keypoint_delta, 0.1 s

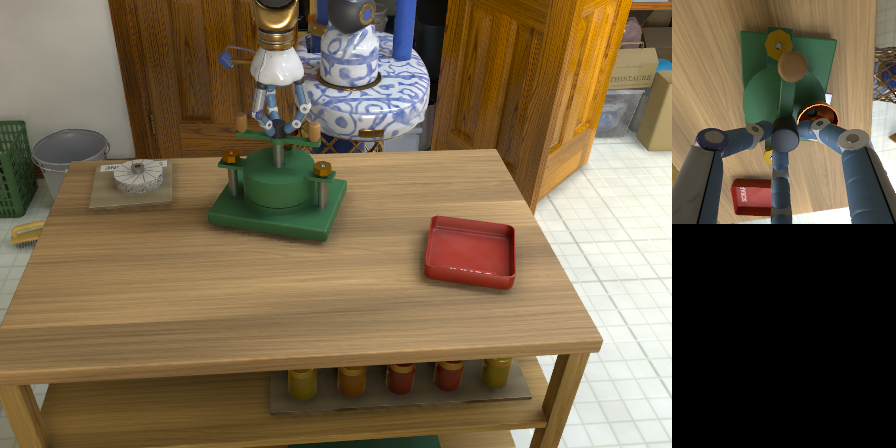R -92 576 1089, -1 100 0, 62 0 78, 26, tips 0 -21 146, 19 12 146, -17 5 145. Base. Camera 761, 1 59 81, 100 -2 0

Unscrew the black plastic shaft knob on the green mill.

R499500502503501493499501506t500497500i504501500m499504500 B500500500
